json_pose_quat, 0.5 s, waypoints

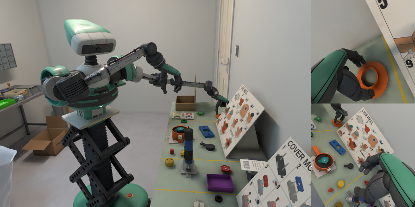R 487 102 343, 0 0 -100, 52 86 0, 38, tips 15 20 124, 24 73 126, 6 74 125, -10 40 66, -21 39 60. L 520 682 39, 1 1 -100, -70 -71 -1, 65, tips 15 -7 124, 24 -87 126, 6 -87 125, -10 -40 66, -22 -39 60. Base. Camera 1037 -684 621, -60 73 -33, 78 62 -5
{"right": {"position": [0.487, 0.102, 0.343], "rotation": [0.001, -0.267, -0.964, 0.000], "gripper": 0.038, "thumb": [0.015, 0.020, 0.124], "index": [0.024, 0.073, 0.126], "middle": [0.006, 0.074, 0.125], "ring": [-0.010, 0.040, 0.066], "little": [-0.021, 0.039, 0.060]}, "left": {"position": [0.520, 0.682, 0.039], "rotation": [0.006, -0.926, 0.378, 0.000], "gripper": 0.065, "thumb": [0.015, -0.007, 0.124], "index": [0.024, -0.087, 0.126], "middle": [0.006, -0.087, 0.125], "ring": [-0.010, -0.040, 0.066], "little": [-0.022, -0.039, 0.060]}, "base": [0.000, 0.000, 0.000]}

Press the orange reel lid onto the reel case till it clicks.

{"right": {"thumb": [0.015, 0.021, 0.124], "index": [0.024, 0.073, 0.125]}, "left": {"position": [0.519, 0.682, 0.022], "rotation": [0.010, -0.927, 0.374, 0.000], "gripper": 0.064, "thumb": [0.015, -0.008, 0.124], "ring": [-0.010, -0.041, 0.066], "little": [-0.021, -0.039, 0.060]}}
